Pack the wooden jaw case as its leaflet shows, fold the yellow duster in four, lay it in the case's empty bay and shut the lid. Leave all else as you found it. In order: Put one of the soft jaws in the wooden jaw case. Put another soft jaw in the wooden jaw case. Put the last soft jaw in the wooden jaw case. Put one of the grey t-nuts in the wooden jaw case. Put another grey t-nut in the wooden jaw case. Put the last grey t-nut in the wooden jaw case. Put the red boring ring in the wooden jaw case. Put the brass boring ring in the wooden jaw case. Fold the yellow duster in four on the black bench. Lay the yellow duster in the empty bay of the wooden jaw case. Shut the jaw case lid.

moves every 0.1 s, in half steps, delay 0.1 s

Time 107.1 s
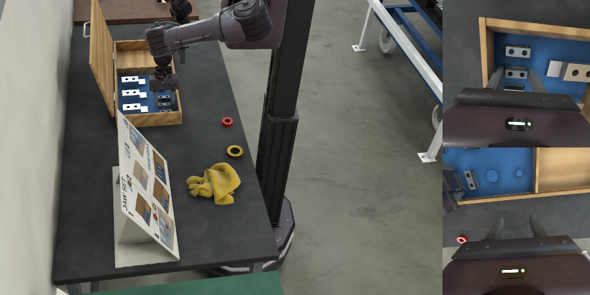C544 R469805693500600500485500599056e484705759 L455831647502598483401499484054e461723597

R494502485 L502464498
R492502483500502502500 L503434496500500498500
R491504481499502504500 L504418484500502498478e476446470
R487506474499502506500 L508426457502508500500e472432454
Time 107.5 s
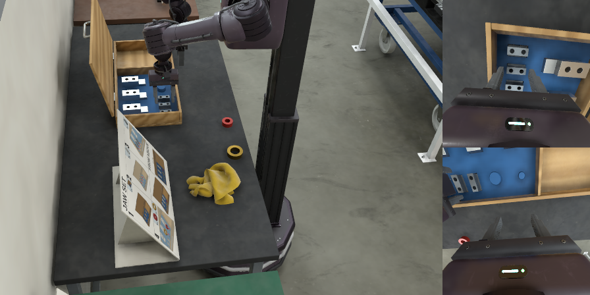C544 R468805691499600499485501599070e482706757 L455823647503598483401500484054e459719595

R484506466499502506500 L514446429504516499500e475434430
R479508459499502506500 L516468409506520499500e486454409
R477508459499502506500 L518484399506520499500e497470401
R479508459499504506500 L518490399506520499500e507476400
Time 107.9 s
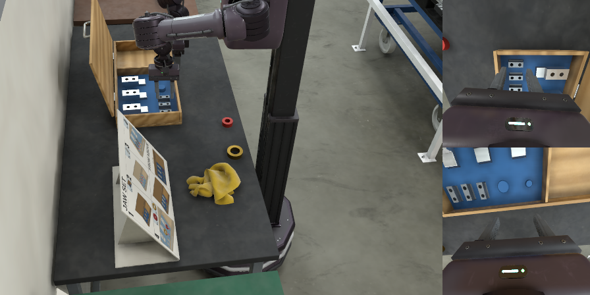C544 R464807685495600499487501599074e475709752 L456811636501599485400500492043e454706579

R479508461499504508500 L517490401506522499500e518482394
R479508463499502508500 L517488403506522499500e529482393
R481508465499502506500 L519488402504522499500
R480508467499502506500 L517488401506522499500
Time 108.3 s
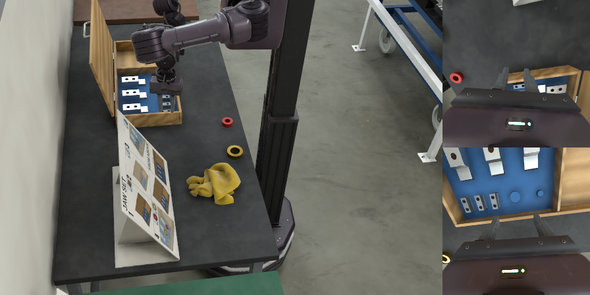C544 R458810675490599498489501599074e469712745 L460808611500600490401501511032e458701555

R484506468499502506500 L517490401506520499500
R486506472501502506500 L518490399506520499500
R487504476501502504500 L519488404506522499500e595496396
R491504479499502504500 L518488412504520499500e602508405
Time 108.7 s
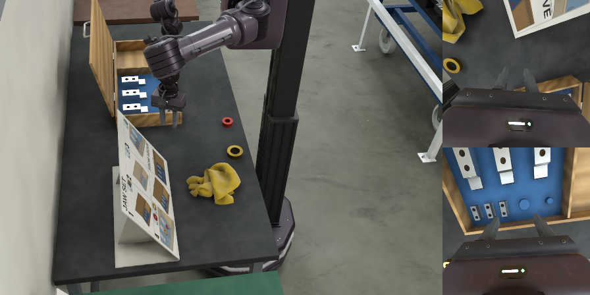C544 R454811669486599499491500600074e464715739 L464806590500600495404501527032e471695532

R492504485 L517492420504518499500e601510427
R493502489500502502500 L513492435504514499500e584502449
R495502493 L510494453502510498500
R495502495500500502500 L506496471500508500500
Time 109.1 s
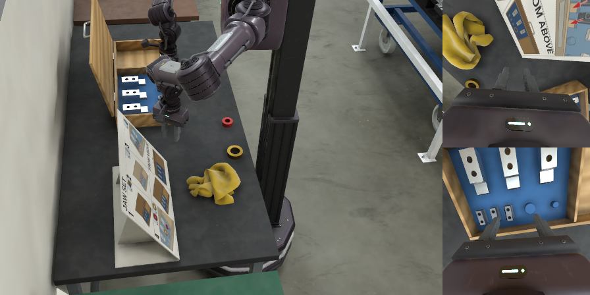C544 R452812664484599499492500600074e462716735 L467804572500600499408501540032e493697514

R496500497 L502498484
L501498494500502500500
hold
hold
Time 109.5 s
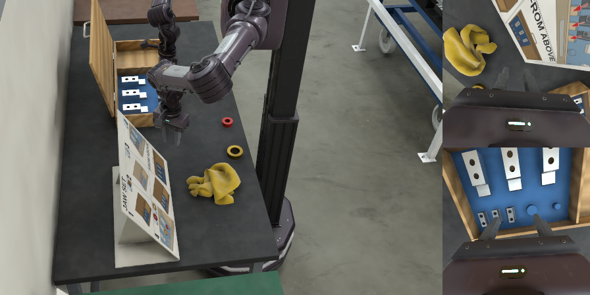C544 R451813663483599499492500600074e461717734 L468804567500600500410501543032e499696512

R502500500
hold
L502498502
L501498504
hold
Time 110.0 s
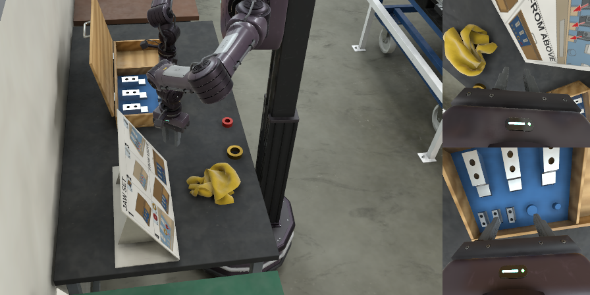C544 R451813663483599499492500600074e461717734 L468804567500600500410501543032e499696512

hold
hold
B496502501
B488506502
R506496501500500502500 B478511504
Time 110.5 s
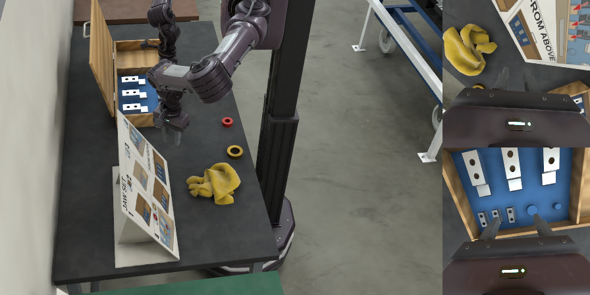C544 R451813663483599499492500600074e461717734 L468804567501600500410501543032e499696512

B468516505
R511496495 B458520507
B451524508
B446526509
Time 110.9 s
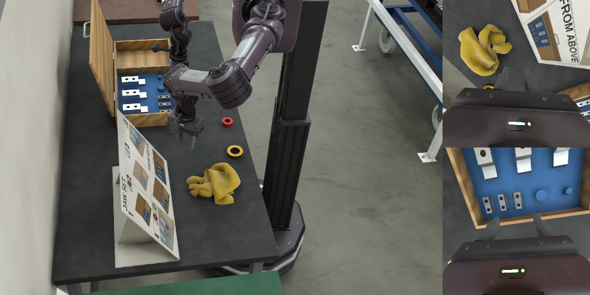C544 R465813657483598498491500600074e474717727 L483803561501600500409501542032e516696505

B444527509
B443527510
B444527510
B447526509
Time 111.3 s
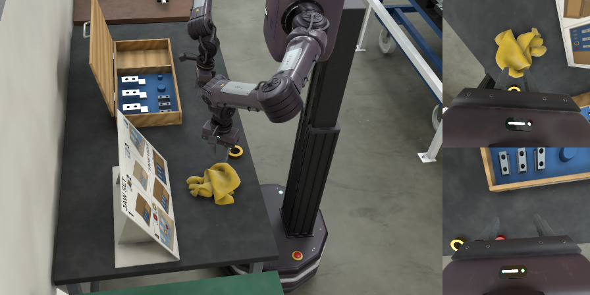C544 R490813644483598498488500599074e497717715 L511803549500600500408500539032e545696495

B452523508
B459520507
B467516505
B477511503
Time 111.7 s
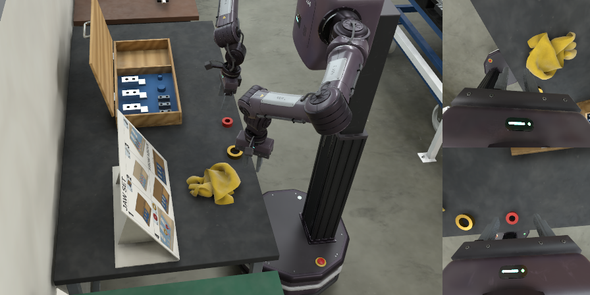C544 R513812634482598498485500599074e517717705 L536803539500600500407500537032e570696486

B488506502
hold
hold
hold
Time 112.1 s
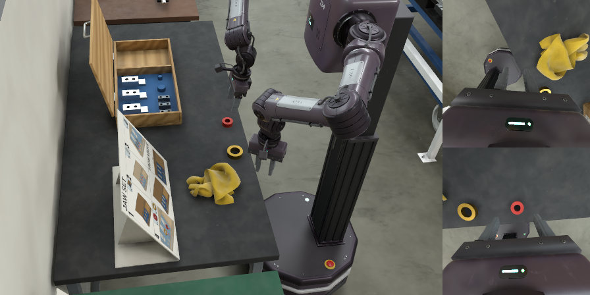C544 R519813631483598497484500599074e524717703 L544803537500600500407500536032e578696484

hold
hold
hold
hold
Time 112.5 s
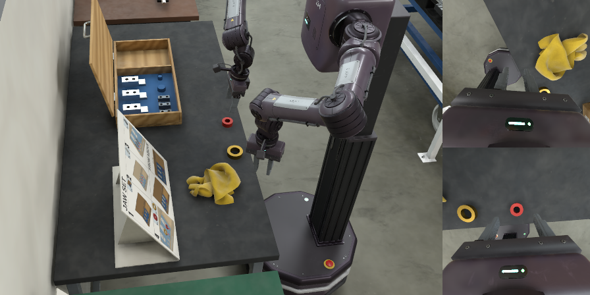C544 R518813631483598497484500599074e523717703 L543803537501600500407501536032e578696484

hold
hold
hold
R502510502
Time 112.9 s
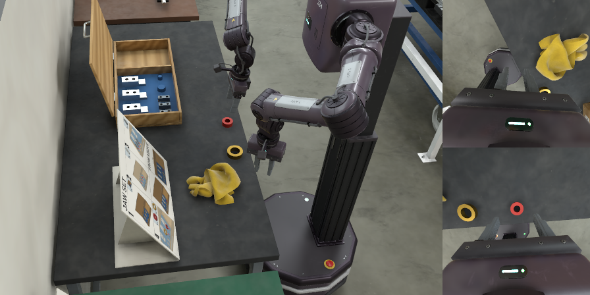C544 R519813631483598497484500599074e524717702 L543804537501600500407501536032e578696484

R502526502
R500546502
R495562503
R494562503
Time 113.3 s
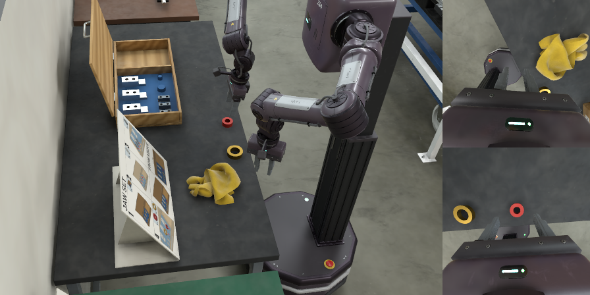C544 R518819631483598497484500599074e524720702 L543803537500600500407500536032e578696484

R494554503
R496546501
R496538499
R498528500
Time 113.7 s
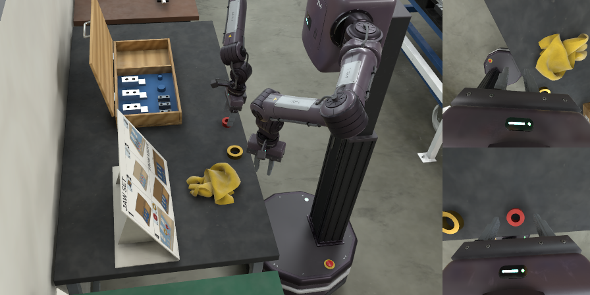C544 R517831631483599497484500599074e525725700 L543804537501600500407501536032e578696484

R498516502
R502506502
hold
hold
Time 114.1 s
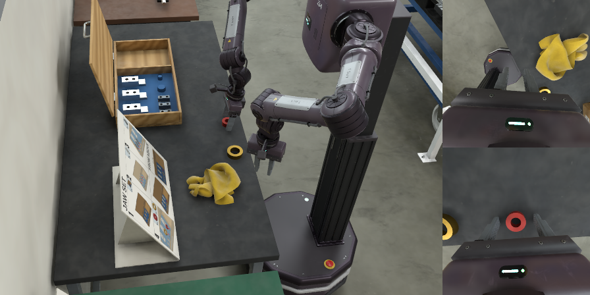C544 R516836631483598497484500599074e526727698 L543803537500600500407501536032e578696484

R500498502500500500460
R500498500500500500460
R502500500500500500460
hold
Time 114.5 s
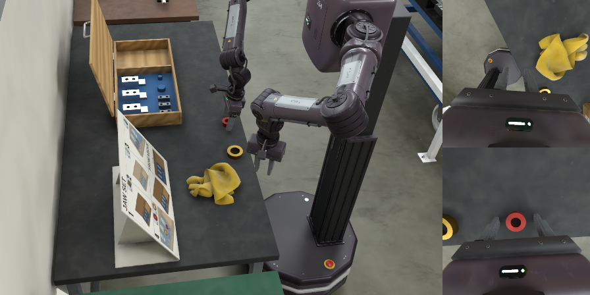C544 R516836631483598497484500599067e526726698 L543803537500600500407501536032e578696484

R502498502500500500460
R502498502500500500460
R502498500500500500490
R502500500500500500490
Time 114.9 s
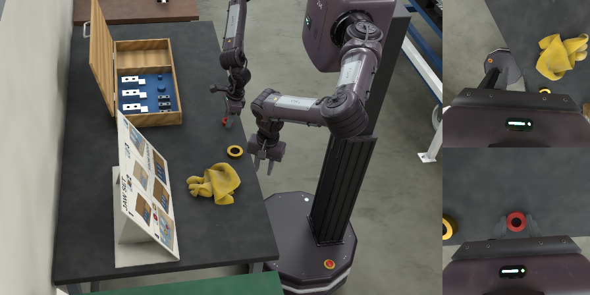C544 R516836631483599498484500599040e526727698 L543804537501600500407501536032e578696484

R502500502500500500490
R502498502
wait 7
R501500504
hold
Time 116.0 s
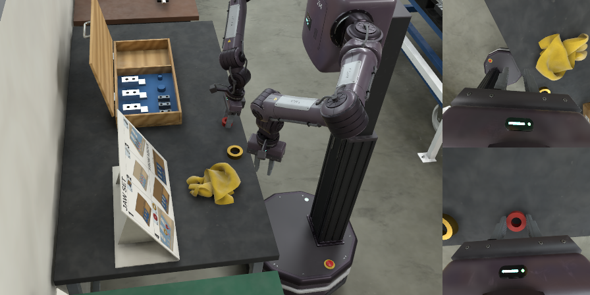C544 R516836631483599498484500599040e526727698 L543803537500600500407501536032e578696484

hold
hold
R502484502
R502464502
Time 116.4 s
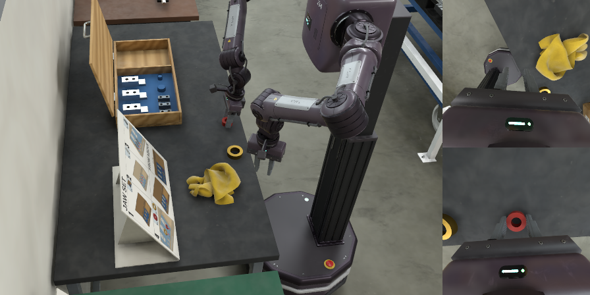C544 R516836632483599498484500599040e526727698 L543803537500600500407501536032e578696484

R502436502e492472513
R499416504e490460517
R484412516500504500500e495456525
R467424532500508500500e502456533
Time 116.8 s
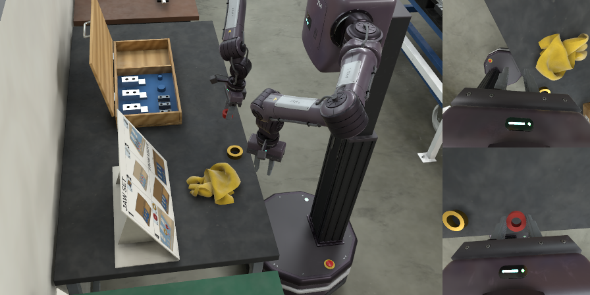C544 R516823632483598497484500599040e525721702 L543803537501600500407501536032e578696484

R447454551500512500500
R431482565500516500500
R426496573500516500500
R424498572500516500500
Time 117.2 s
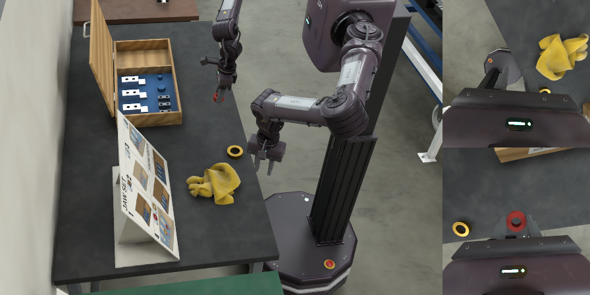C544 R505812642483599499493500600040e527713710 L543804537500600500407501536032e578696484

R424498570500518502500
R426498569500518502500
R426498569500516500500
R424498570500516500500
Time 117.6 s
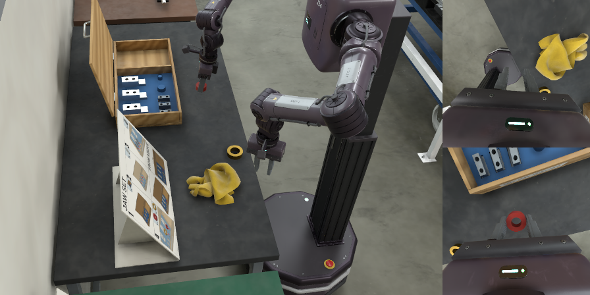C544 R487812658483598501506500600040e531710716 L543803537500600500407501536032e578696484

R424498570502516502500
R424498568502516502500
R426498567500516500500e482496481
R428498567500516500500e477496475
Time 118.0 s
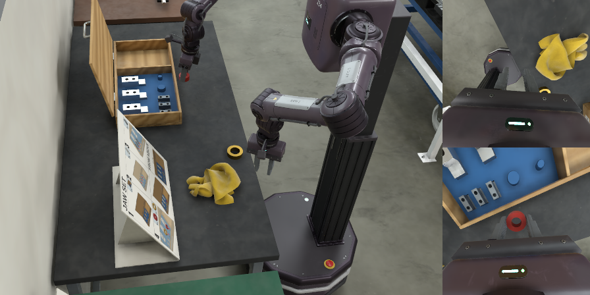C544 R470812673483598503519500598040e530709716 L543803537500600500407501536032e578696484

R431498563500516502500
R435498560500516502500
R444504553500512500500
R454510542502510500500
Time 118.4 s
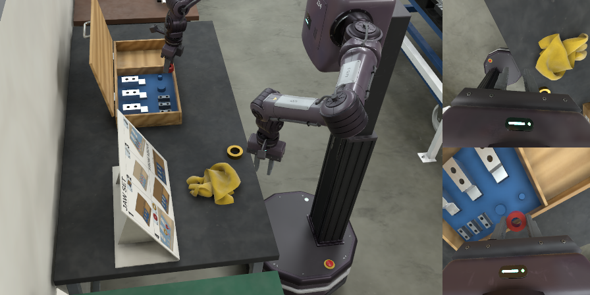C544 R454813687484599505531501595040e526709710 L543803537500600500407501536032e578696484

R472526527502508502500
R488536513
R499536504
R504528501
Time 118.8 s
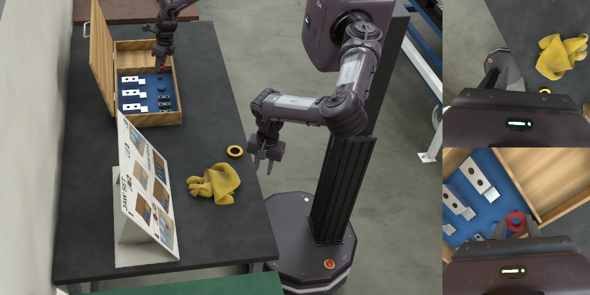C544 R447817694484598506536500593040e522713702 L543803537501600500407501536032e578696484

R504518501
R504510499500500500500
hold
hold
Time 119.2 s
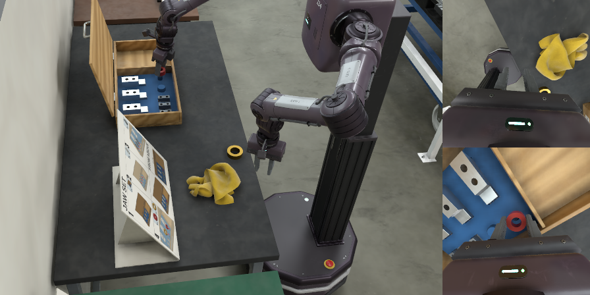C544 R446823694483598506536500593040e522716700 L543803537500600500407501536032e578696484

R502498500
hold
hold
hold
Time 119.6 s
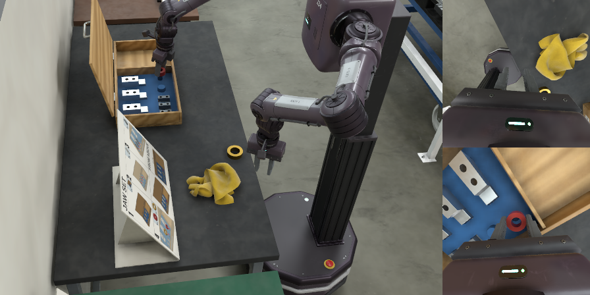C544 R446824694484598506536500593040e521716699 L543803537501600500407501536032e578696484

hold
R504496499
R506496497
hold
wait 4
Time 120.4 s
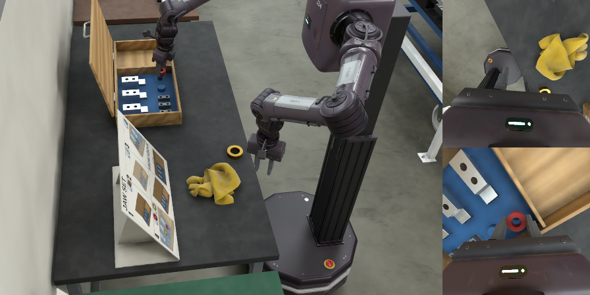C544 R447823694484598506536500593040e522716700 L543803537501600500407501536032e578696484

hold
R502500500
R500504500
R498506500
R500506500
R502508502
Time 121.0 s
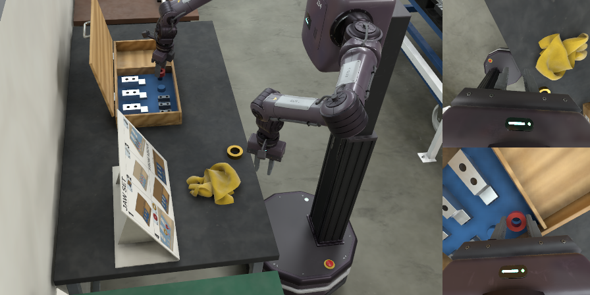C544 R446825694484598506536500593040e521717698 L543803537500600500407501536032e578696484

R504508501
R504508501
R504508501
R504508499
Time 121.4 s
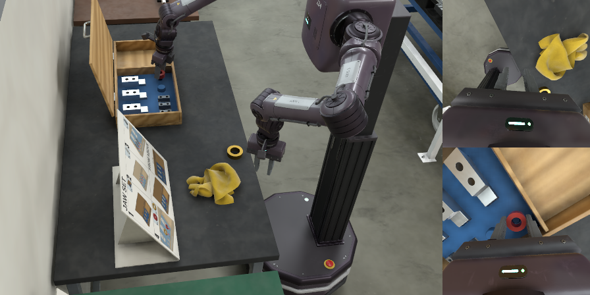C544 R446827694484598506536500593040e521719696 L543803537500600500407501536032e578696484

R504508501
R504508501
R504508501
R504508501
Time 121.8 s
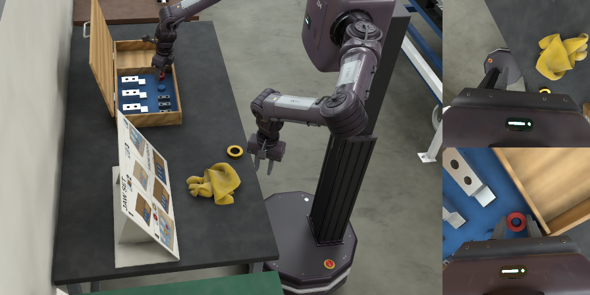C544 R446829694484598506536500593040e521720694 L543803537501600500407501536032e578696484

R504506501
hold
hold
R504502501500500498510
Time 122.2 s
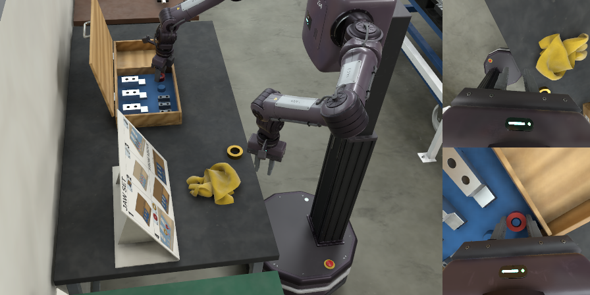C544 R446831694483598506536500593040e520721692 L543803537500600500407500536032e578696484

hold
hold
hold
hold
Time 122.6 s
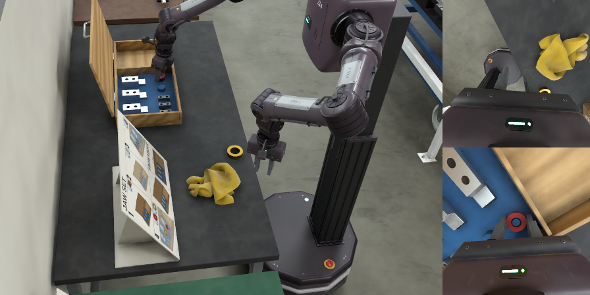C544 R446831694484599506536500593049e520722690 L543804537500600500407501536032e578696484

hold
R506494501
R506482501
R506464499500500502500
